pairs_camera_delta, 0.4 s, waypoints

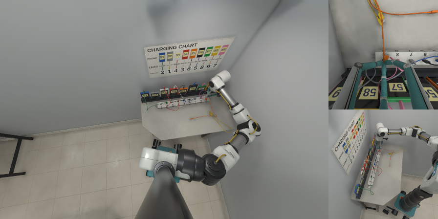R 399 -123 1111, 0 33 95, -93 -34 12, 0, tips 0 -4 200, 6 4 201, -3 4 200. Base. Camera 1078, -1 -36 -93

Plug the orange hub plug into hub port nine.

position x=+0 y=-8 z=+4 rotation rx=-0.2 ry=-1.4 rz=-3.8 grip=+17 thumb thumb_x=+0 thumb_y=+16 thumb_z=-6 index index_x=-18 index_y=-11 index_z=-8 middle middle_x=+16 middle_y=-12 middle_z=-9 | base forward=+0 left=+0 turn_left=+0.0
